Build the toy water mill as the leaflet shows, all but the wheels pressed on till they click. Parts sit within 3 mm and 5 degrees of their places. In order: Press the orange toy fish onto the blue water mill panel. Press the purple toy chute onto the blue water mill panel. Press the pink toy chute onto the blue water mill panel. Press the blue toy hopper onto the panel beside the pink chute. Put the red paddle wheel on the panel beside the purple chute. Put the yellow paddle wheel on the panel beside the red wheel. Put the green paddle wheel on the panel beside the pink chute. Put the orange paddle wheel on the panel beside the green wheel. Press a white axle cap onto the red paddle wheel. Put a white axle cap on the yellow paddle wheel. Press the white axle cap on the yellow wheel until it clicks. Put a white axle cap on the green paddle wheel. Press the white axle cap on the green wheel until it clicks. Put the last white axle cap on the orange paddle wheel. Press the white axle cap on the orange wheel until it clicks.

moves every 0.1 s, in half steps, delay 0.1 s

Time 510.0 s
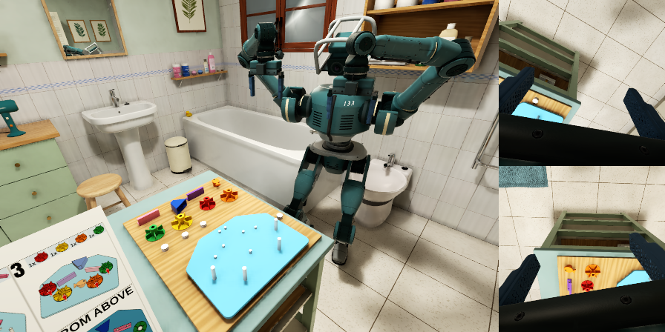C528 R513550482500600500586500448110e498518553 L576559432499600499585500448110e650519439

hold
R500496500 L500496500
R500482500e500482500 L500482500e500482500
R500466500e500464500 L500466500e500464500
R500454500e500456500 L500454500e500456500
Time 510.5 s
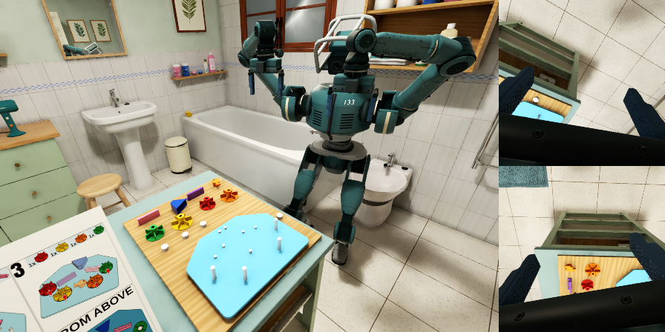C528 R513547482500600500586500448110e498517553 L576557432499600499585500448110e650517439

R500448500e502456498 L500448500e498456502
R500452500e502458498 L500452500e498458502
R500458500e500460500 L500458502e500460500
R500462500e500460500 L500462500e500460500
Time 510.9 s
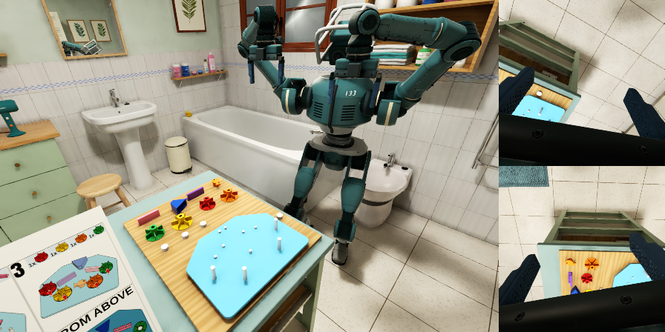C528 R513537482500600500586500448110e498507552 L576546433499600499585500448110e650508440

R500462500e500460500 L500462500e500460500
R500464500e500460500 L500464500e500460498
R500472500e496462504 L500472500e502462496
R500486500e496478504 L500486500e502476498
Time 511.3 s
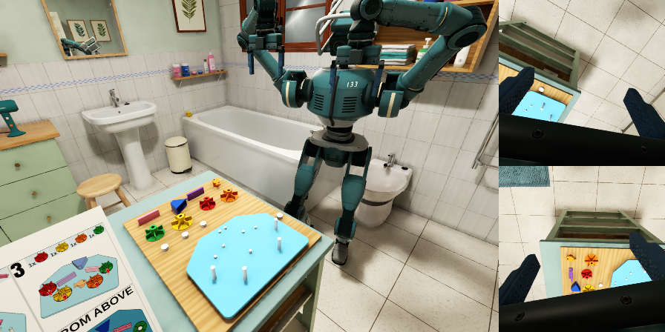C528 R513529482500600500586500448110e498498552 L576538433499600499585500448110e650499440

hold
hold
hold
hold
hold
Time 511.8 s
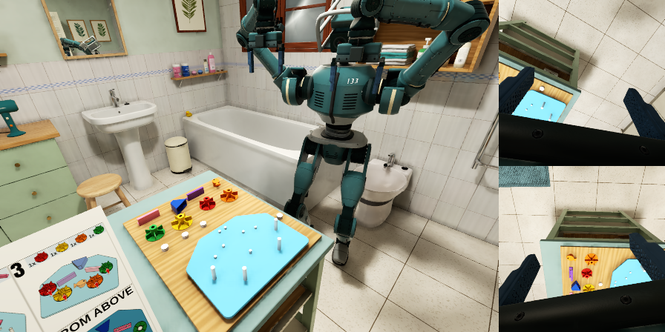C528 R513528482500600500586500448110e498495553 L576537433499600499585500448110e650496439

B505502501
B514505503
B525508505
B535512506
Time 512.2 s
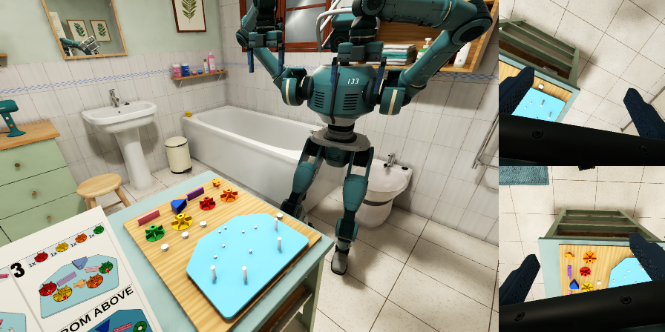C528 R513528478500600500586500449110e497495550 L576537429499600499586500449110e650496437

B543515508
B550518510
B556520511
B561522511
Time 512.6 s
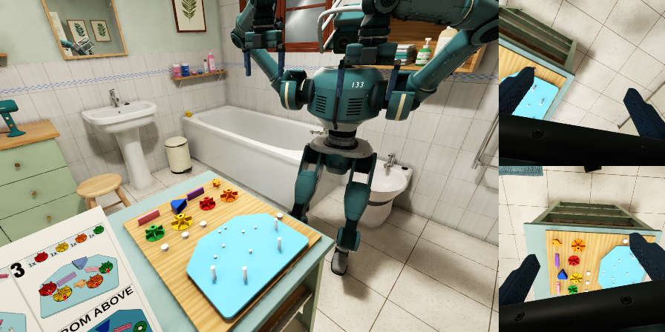C528 R510528455500600500587500451110e493495529 L575537408499600499587500451110e648496420

B563522512
B562522512
L500500500 B560522512
B557521511
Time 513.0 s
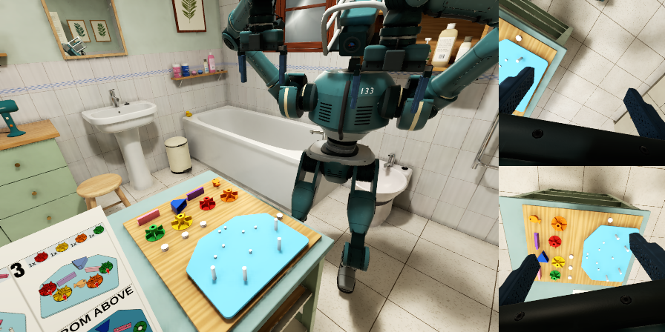C528 R507528423500600500589500454110e488495497 L573537378499600499589500454110e646496393

B552518510
B545516508
B537513507
B527510505
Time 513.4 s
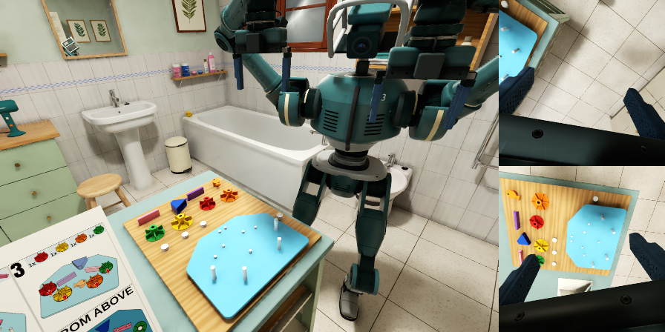C528 R506528398500600500590500457110e484495469 L573537355499600499590500456110e646496371

B517506503
hold
hold
hold
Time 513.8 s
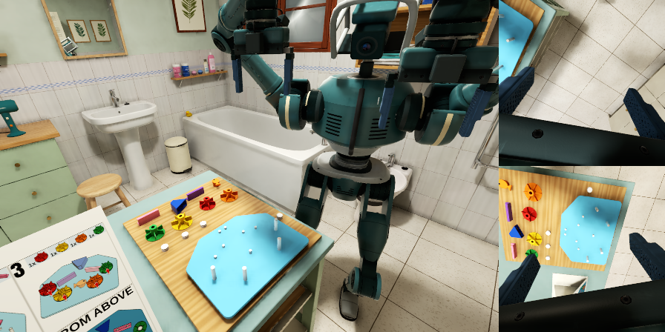C528 R506528391500600500591500458110e483495459 L573537348499600500590500457110e646496362

hold
hold
hold
hold
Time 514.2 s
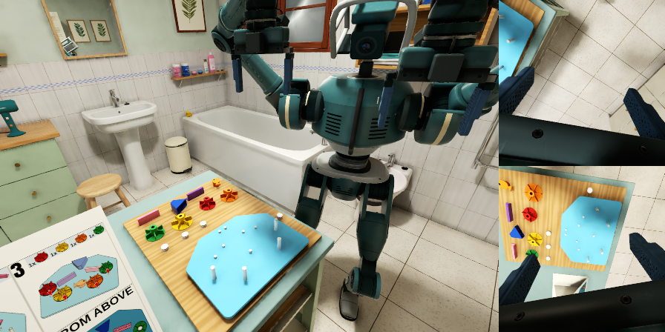C528 R506528391500600500591500458110e483495460 L573537348499600499590500457110e646496363

hold
R497500494
R490500481496498504500
R482498462493496507500e495508473
R472498443491494509500e490514457
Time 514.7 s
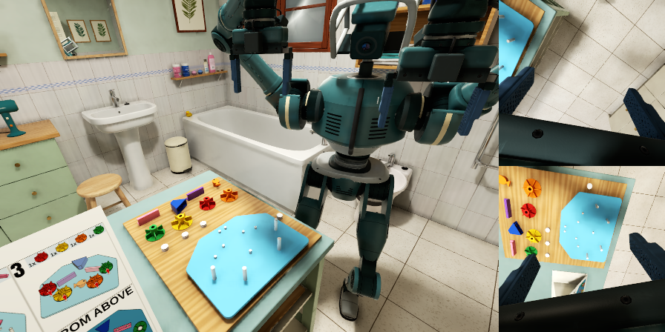C528 R504528388498600498591500458110e483495459 L573537348499600499590500457110e646496363

R461500424487494511500e489520445
R453504411484494515500e488526437
R447508404484496515500e489534431
R442516402485498513500e489542429
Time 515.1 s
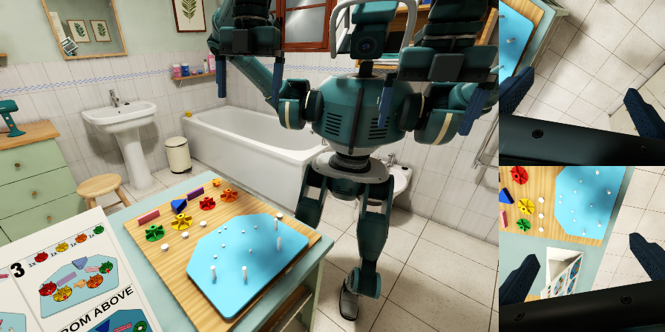C528 R496528371490599488592505462110e481500447 L573537348499600499590500457110e646496363

R435524403487500513500e489550429
R433534409489500511500e489556431
R434542421493502509500e490560437
R436550433495506508500e493558445
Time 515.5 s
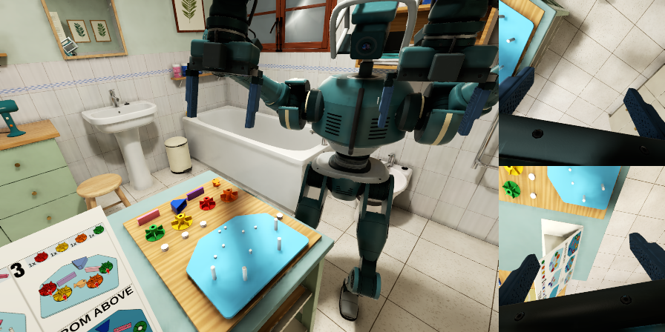C528 R482534351483597480592509461110e479510431 L573537348499600499590500457110e646496363

R441552448497506506500e494554455
R449548463499506506500e495546465
R462538476e496536476
R477524486500504502500e499522486
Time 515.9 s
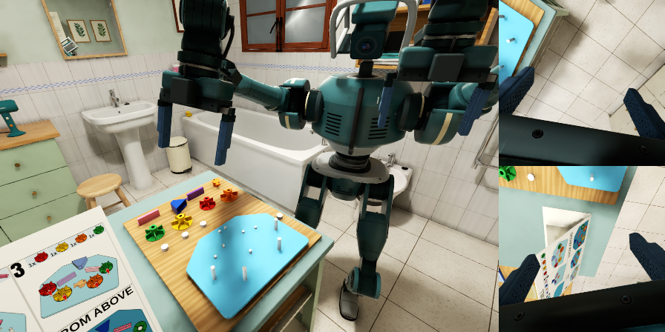C528 R470545341478596481590512457110e478521421 L573537348499600499590500457110e646496363

R491512493
hold
hold
hold
R501500526509508487460
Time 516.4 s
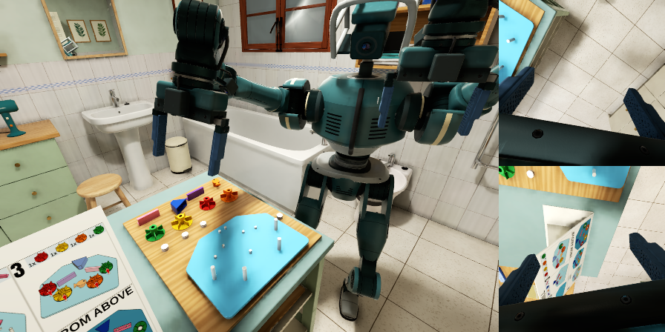C528 R468548340477596481589512456110e478524419 L573537348499600499590500457110e646496363

R503502555519518472460
R499502586522532466460e480486536
R497502606519548468460e467476569
R494498620510564479460e458470602
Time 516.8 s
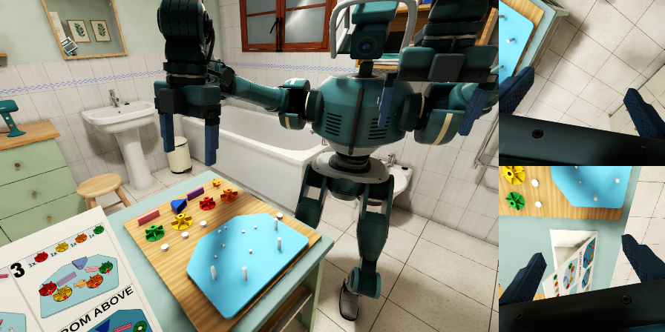C528 R468548350492599494584504445089e476523423 L573537348499600499590500457110e646496363

R491500626505576490464e461468627
R489504626502582496500e471476632
R492508622500586498500e473498624
R492514618500588500500e474522614
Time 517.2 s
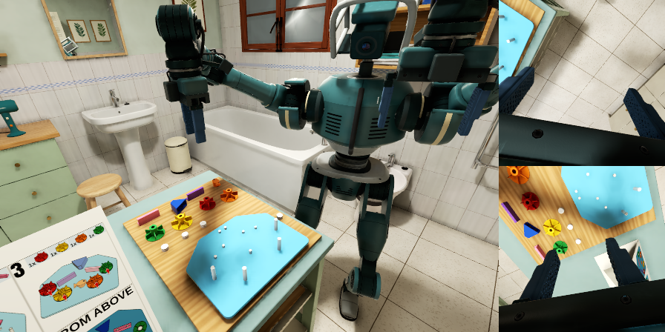C528 R466548377500600500545500410053e468518448 L573537348499600499590500457110e646496363

R490520618502588500500e479538608
R488528615502588498500e484552603
R491532612500586498500
R493532588500566500500
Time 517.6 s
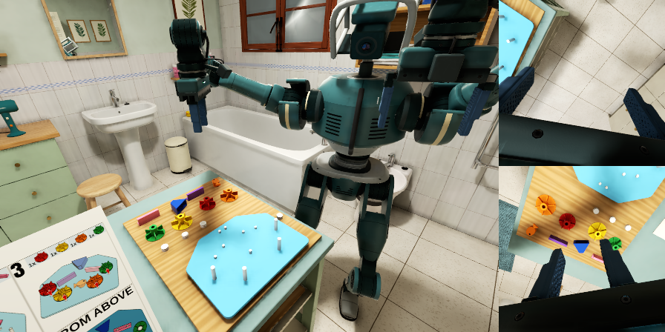C528 R464552402500600500481500402044e463525471 L573537348499600499590500457110e646496363

R496528562502544500500
R495526548502536500500e502534540
R495526548500534500500e508526545
R495530546500532500500e509528547
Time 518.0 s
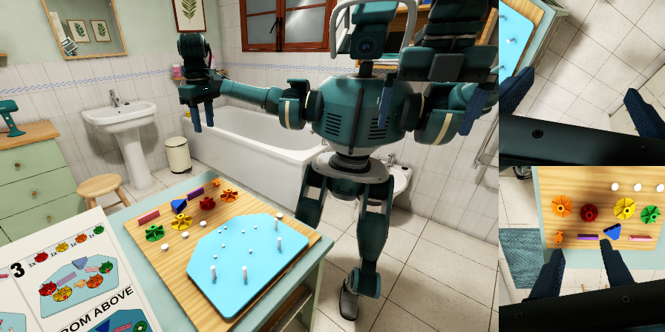C528 R463558417500600500444500417044e462536485 L573537348499600499590500457110e646496363

R497526530500522500500e507522529
hold
hold
hold
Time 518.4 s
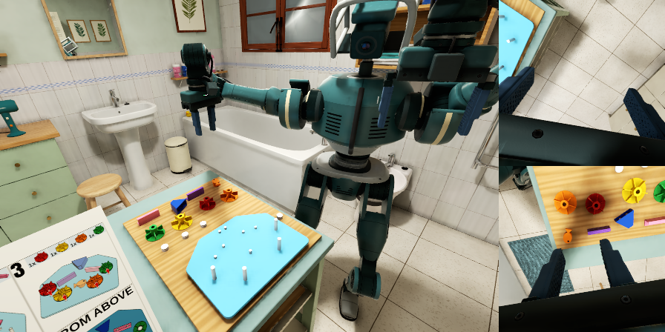C528 R462563424500600499432500427044e463541491 L573537348499600499590500457110e646496363

hold
hold
R500502500
R500506498
R502512496500500498500
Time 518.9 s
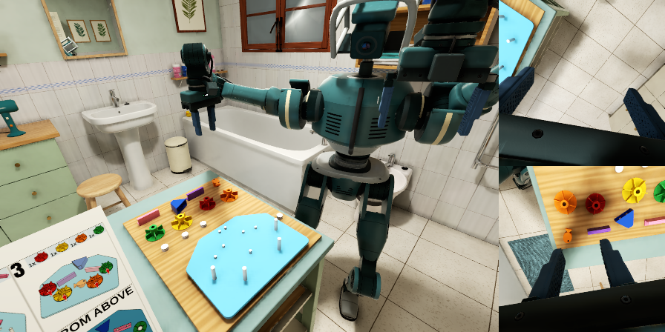C528 R462563424500600500432500427044e463541491 L573537348499600499590500457110e646496363

R503518494498500496500
R505524492498500496500
R505530492498500496500e496524498
R505536492499500494500
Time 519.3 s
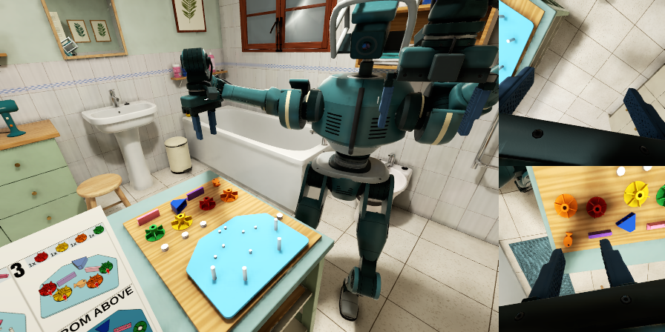C528 R463566422502600499432501427044e463543491 L573537348499600499590500457110e646496363

R505540494497502492500
R507542495495504491500
R506546499497504494500
R506548501497506494500
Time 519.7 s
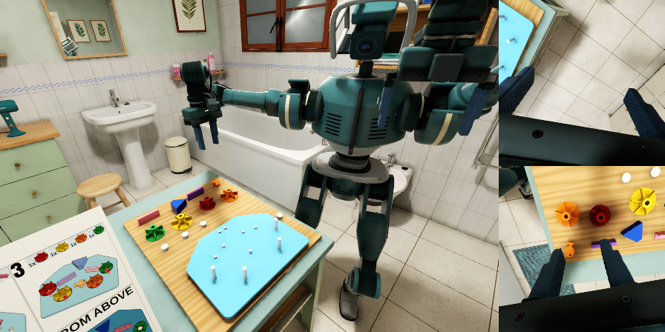C528 R464575421508600497431503428044e463549492 L573537348499600499590500457110e646496363

R505548507497508492500e508530519 Le502500500
R505550511497510494500e512526525
R502554516499512494500e515524534
R500550522499512494500e517520532
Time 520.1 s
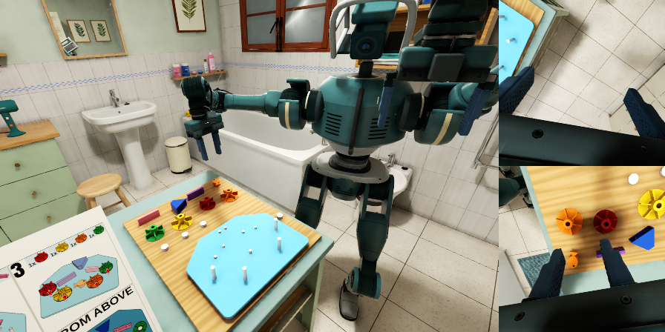C528 R465585422512599494427505432044e464556496 L573537348499600499590500457110e646496363

R500544524500514496500e519518534
R499540528500514500500e522512538
R497536532502514502500e522502536
R494532536502514502500e524496537
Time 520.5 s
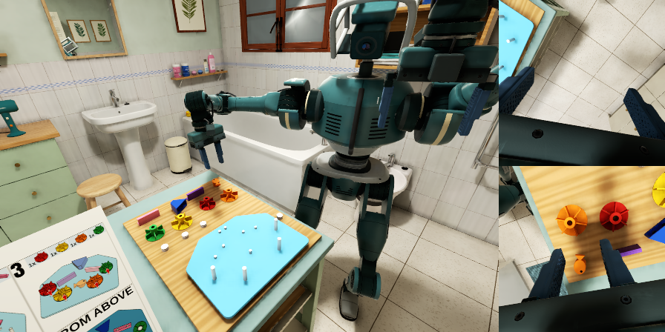C528 R465595428514599492421506439044e468559504 L573537348499600499590500457110e646496363

R492528535504514502500e524490539
R492522535504514504500e524482537
R492518535505512507500e523482532
R490514535505510507500e521482528
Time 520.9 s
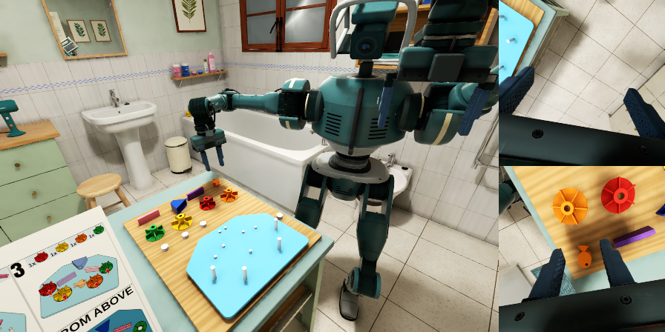C528 R463601435510599493415505448044e474557512 L573537348499600499590500457110e646496363

R491512533505508507500e520480524
R493508529505508507500e518476520 Le500500498
R493504525505506507500e515478514
R494502521505506507500e513482513
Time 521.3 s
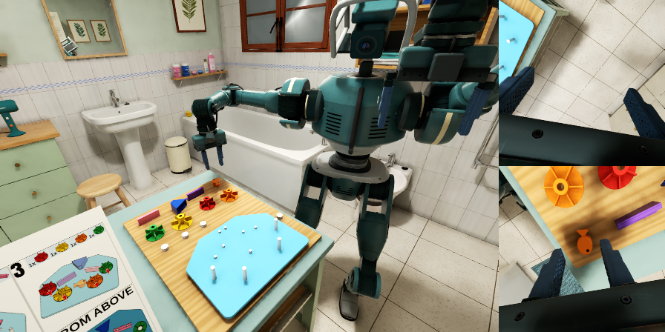C528 R461603443505600497411503454044e478553517 L573537348499600499590500457110e646496362

R494502518504504504500e509484507
R495502512502502504500e509484509
R497500508
hold
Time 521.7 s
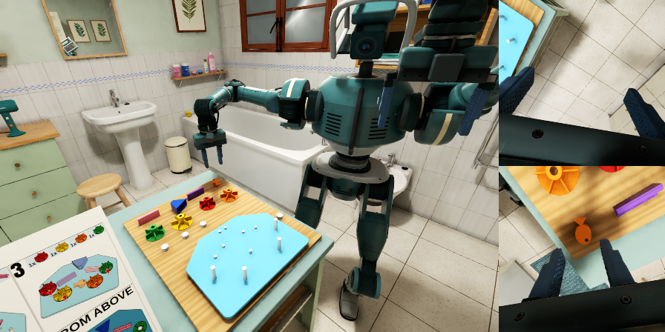C528 R460604446501600499410500457044e480549519 L573537348499600499590500457110e646496362

R500500502502500500500
hold
hold
R498518502500502500500
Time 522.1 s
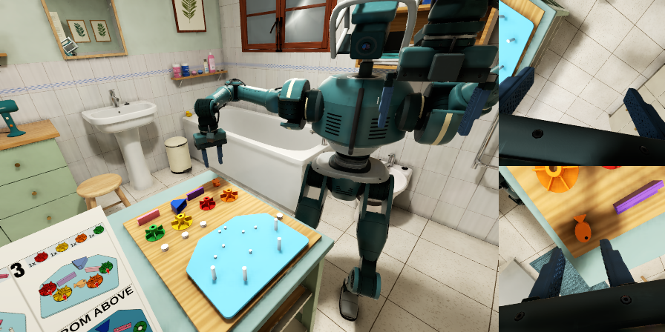C528 R460604447500600500410500457044e481549519 L573537348499600499590500457110e646496363

R495540506
R497556506500502500500
R500560502500504500500
R500550500
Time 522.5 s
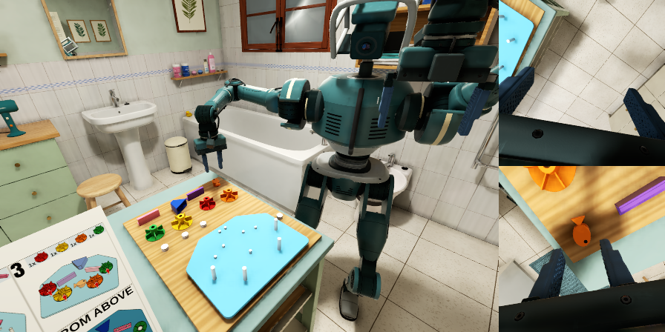C528 R459611448500600500409500458044e481548519 L573537348499600499590500457110e646496363

R500534500
R500516500
hold
R500500498
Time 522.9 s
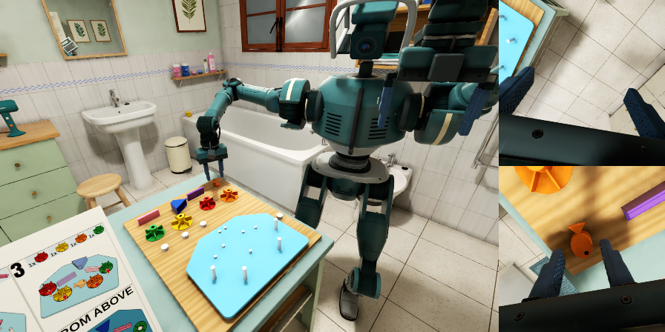C528 R459619448500600500409500459044e480547518 L573537348499600499590500457110e646496362

hold
R500504500
R502518500
R502532500
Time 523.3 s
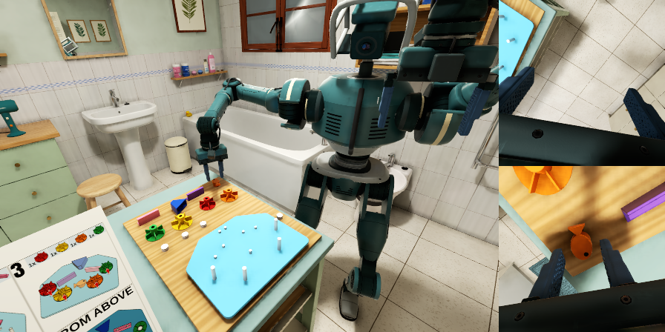C528 R459620448500600500409500459044e479547518 L573537348499600499590500457110e646496362

R500534500
R500528502500502500460
R500516500500502500460
R500506500500500500460
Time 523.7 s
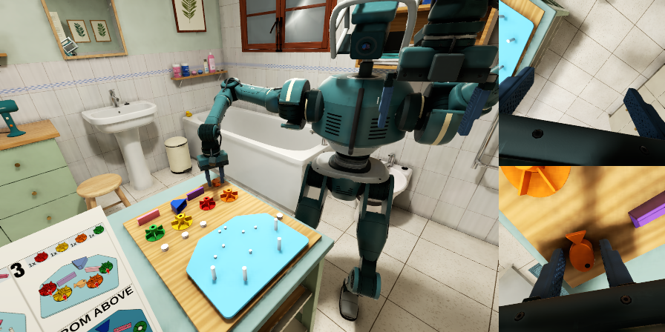C528 R460626448500600500408500460038e478547516 L573537348499600499590500457110e646496362

R500502500500500500467
hold
hold
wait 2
R500480500e505506507
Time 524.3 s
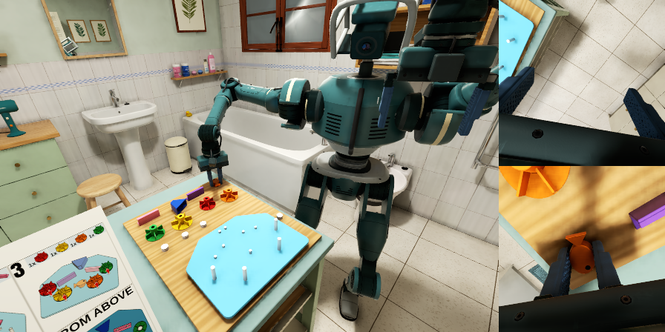C528 R459627448500600500408500460027e478547516 L573537348499600499590500457110e646496362

R503458494e507504509
R513448467500508500500e491508493
R525450436500516500500
R533462407500526500500
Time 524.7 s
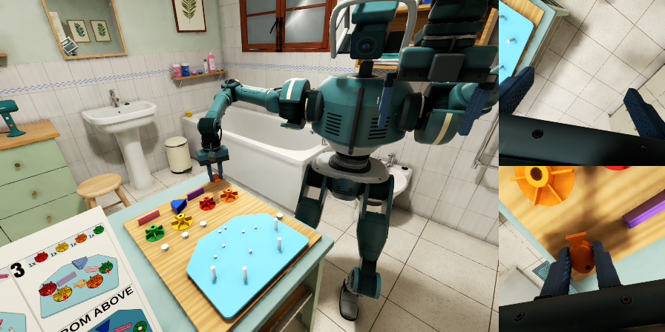C528 R462618443500600500407500464027e478548516 L574537348499600499590500457110e646496362

R539480393502536500500
R543492390502544500500
R541498390500548500500
R541500388500552502500
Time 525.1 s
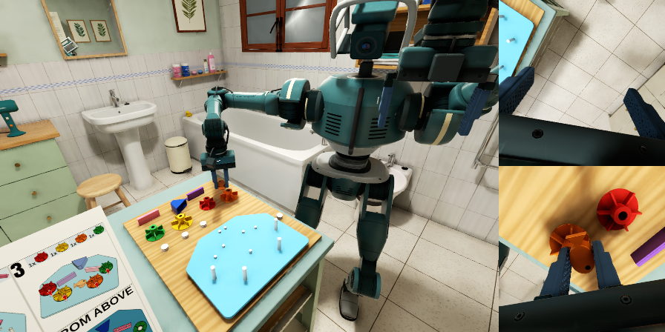C528 R470614420500600501400500491027e465553498 L573537348499600499590500457110e646496362

R541500388500554502500
R543500388498554502500
R543498388498554500500e490510376
R541498388500554500500e500508377
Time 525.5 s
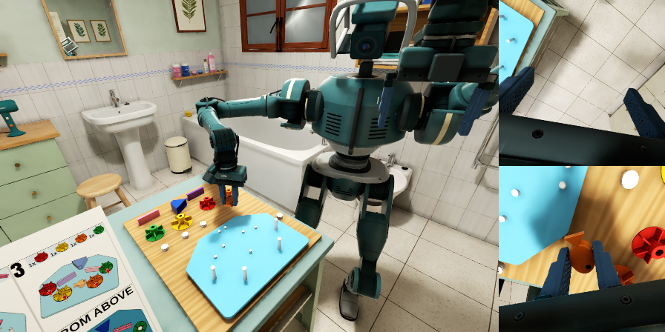C528 R480614396500600500405500530027e458558471 L573537348499600499590500457110e646496363

R541498388500550502500e512508377
R541500390498544502500e522508384
R541502394498538500500e529504392
R535506409498530500500
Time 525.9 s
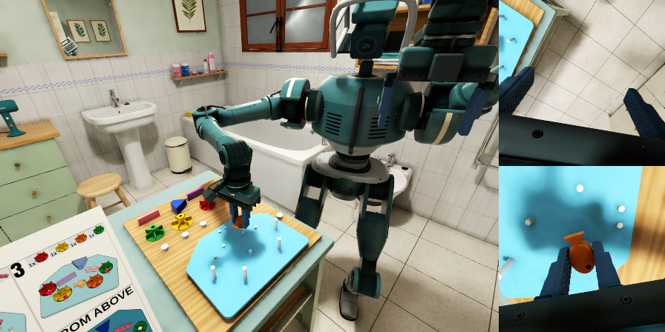C528 R489614372500600501421500561027e460559444 L573537348499600499590500457110e646496362

R528512426498522502500
R515520455498512502500
R506524481
R500516496
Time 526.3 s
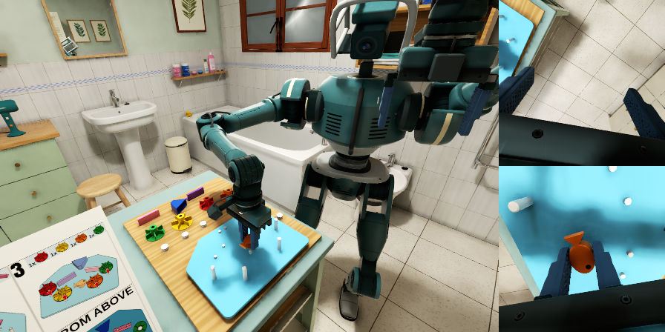C528 R494618358500600500430500572027e466561428 L574537348499600499590500457110e646496362

R500504500500500500500
hold
hold
R498500498500508500500
R499500494500514500500
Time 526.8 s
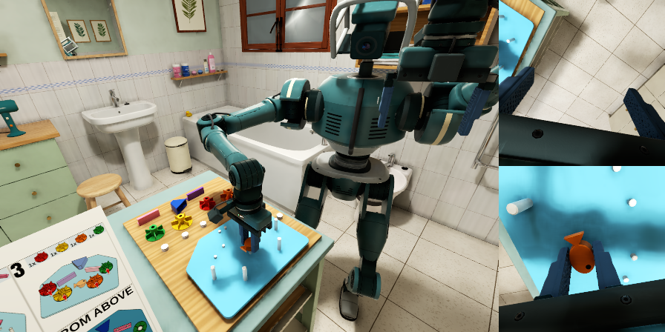C528 R494619358500600500431500572027e467562428 L573537348499600499590500457110e646496362

R500502496500510500500
R500504498500504500500
R500508500
R500512500
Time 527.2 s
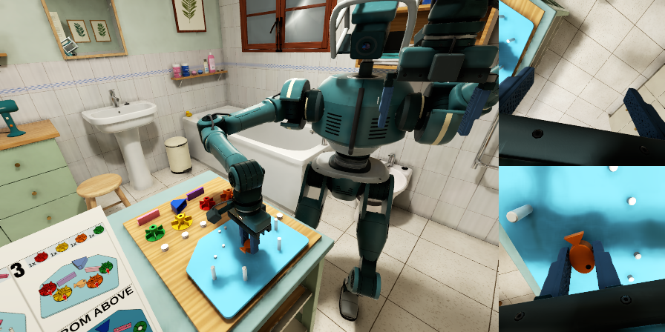C528 R494620357500600500436500577027e467562427 L573537348499600499590500457110e646496362

R500518500
R500522500
R500524500
R500520500
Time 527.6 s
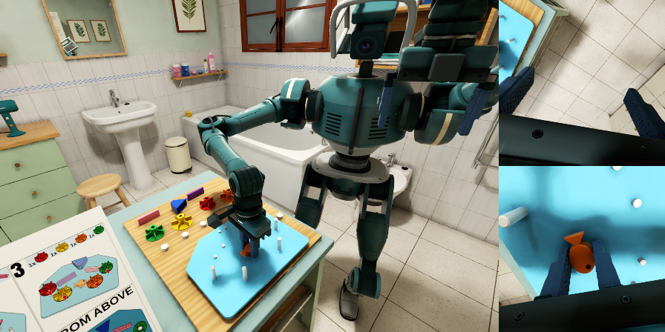C528 R494623357500600500436500577027e467563427 L573537348499600499590500457110e646496362

hold
hold
R500504500
R500492500
